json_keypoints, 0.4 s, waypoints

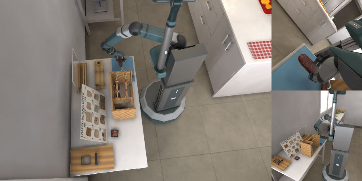R 243 429 863, -17 2 -99, -17 -99 0, 32, tips 15 22 124, 21 69 125, 4 70 125. Base. Camera -739 566 2426, 38 -11 -92, -26 -96 1
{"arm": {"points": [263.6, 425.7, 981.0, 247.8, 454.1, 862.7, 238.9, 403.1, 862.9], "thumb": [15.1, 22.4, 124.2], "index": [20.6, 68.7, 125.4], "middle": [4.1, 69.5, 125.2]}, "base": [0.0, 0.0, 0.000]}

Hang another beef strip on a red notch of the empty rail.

{"arm": {"points": [312.6, 364.0, 1026.9, 270.6, 411.7, 923.5, 273.9, 376.6, 912.5], "thumb": [16.1, 34.9, 121.4], "index": [20.3, 59.9, 123.4], "middle": [4.2, 65.7, 124.2]}, "base": [-0.1, 0.0, 0.000]}
